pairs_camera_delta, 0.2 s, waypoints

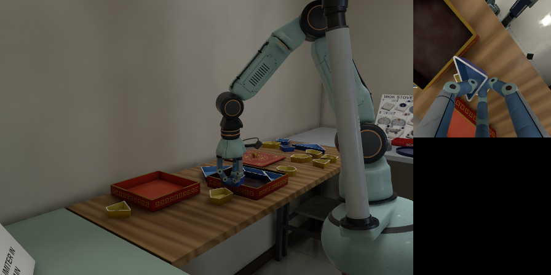R 83 139 1141, 5 94 32, -39 32 -86, 0, tips 0 -9 146, 5 4 146, -5 4 146. Base. Camera 447, 0 -98 -20

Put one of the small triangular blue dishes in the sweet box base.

position x=+19 y=-11 z=+53 rotation rx=+0.7 ry=+16.2 rz=+3.2 grip=+19 thumb thumb_x=+0 thumb_y=+20 thumb_z=-12 index index_x=-24 index_y=-15 index_z=-20 middle middle_x=+23 middle_y=-14 middle_z=-20
